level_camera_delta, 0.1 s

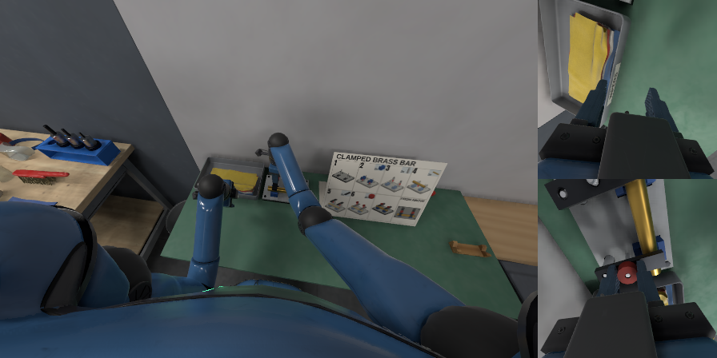R 35 691 500, 0 100 0, -28 0 -96, 28. L -156 648 370, 5 93 37, -6 37 -93, 58. Base. Head 9 54. Camera 1621, 0 81 58, 100 0 0

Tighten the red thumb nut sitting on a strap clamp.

R499498499500529500472 L500500500 B500500500
